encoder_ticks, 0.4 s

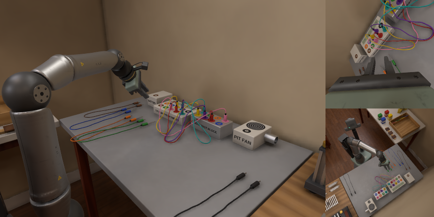R joints 20 -5 33 98 -15 48 -100, 544 78 169, 66 -9 -75, -67 -52 -53, 26. Torso joints 267. Base. Camera -184 -533 469, 76 54 -37, 57 -82 -3
2276,1990,2419,3157,1876,2598,915,26,267,0,0,2048

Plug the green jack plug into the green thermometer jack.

2182,2043,2544,3234,1572,2647,867,26,267,0,0,2048
